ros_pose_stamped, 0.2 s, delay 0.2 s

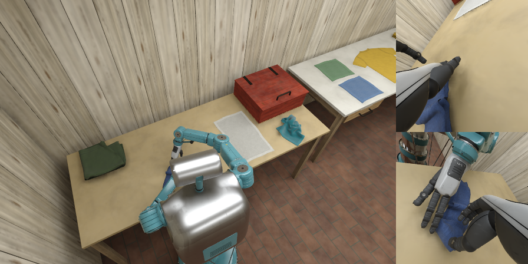R 508 -44 880, 9 -15 -98, -51 85 -18, 42, tips 15 19 124, 21 75 125, 4 75 125. L 391 -35 808, -6 3 -100, -85 52 6, 29, tips 56 -104 74, 27 -144 96, 4 -153 102. Base. Camera -370 174 2299, 57 -24 -78, -43 -90 -4
right_pose: {position: {x: 0.5084, y: -0.0444, z: 0.8805}, orientation: {x: -0.265, y: 0.960, z: -0.085, w: 0.022}}
right_gripper: {position: 0.0418}
right_thumb: {thumb_x: 0.0151, thumb_y: 0.0186, thumb_z: 0.1245}
right_index: {index_x: 0.0210, index_y: 0.0752, index_z: 0.1253}
right_middle: {middle_x: 0.0043, middle_y: 0.0755, middle_z: 0.1253}
left_pose: {position: {x: 0.3910, y: -0.0354, z: 0.8082}, orientation: {x: 0.490, y: -0.871, z: -0.027, w: 0.018}}
left_gripper: {position: 0.0295}
left_thumb: {thumb_x: 0.0556, thumb_y: -0.1039, thumb_z: 0.0744}
left_index: {index_x: 0.0268, index_y: -0.1438, index_z: 0.0964}
left_middle: {middle_x: 0.0039, middle_y: -0.1530, middle_z: 0.1024}
base: {forward: 0.0000, left: 0.0000, turn_left: 0.000}

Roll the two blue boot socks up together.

right_pose: {position: {x: 0.5142, y: -0.0551, z: 0.8816}, orientation: {x: -0.266, y: 0.964, z: 0.024, w: -0.008}}
right_gripper: {position: 0.0421}
right_thumb: {thumb_x: 0.0149, thumb_y: 0.0181, thumb_z: 0.1247}
right_index: {index_x: 0.0211, index_y: 0.0755, index_z: 0.1255}
right_middle: {middle_x: 0.0044, middle_y: 0.0757, middle_z: 0.1252}
left_pose: {position: {x: 0.3911, y: -0.0357, z: 0.8083}, orientation: {x: 0.490, y: -0.871, z: -0.027, w: 0.018}}
left_gripper: {position: 0.0294}
left_thumb: {thumb_x: 0.0547, thumb_y: -0.1039, thumb_z: 0.0744}
left_middle: {middle_x: 0.0037, middle_y: -0.1534, middle_z: 0.1019}
